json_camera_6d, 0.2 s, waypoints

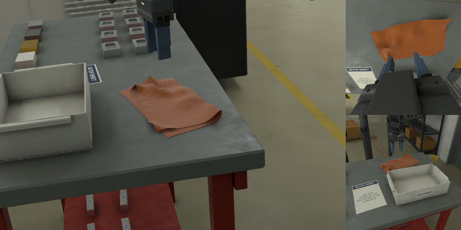R -32 -145 1166, 8 90 43, 39 37 -84, 55. Camera 1345, -8 -90 -42
{"arm": {"position": [-0.032, -0.145, 1.166], "rotation": [0.918, -0.232, 0.322, 0.389, 0.369, -0.844], "gripper": 0.055}}

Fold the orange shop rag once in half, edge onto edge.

{"arm": {"position": [-0.035, -0.141, 1.190], "rotation": [0.749, -0.336, 0.571, 0.658, 0.278, -0.700], "gripper": 0.052}}
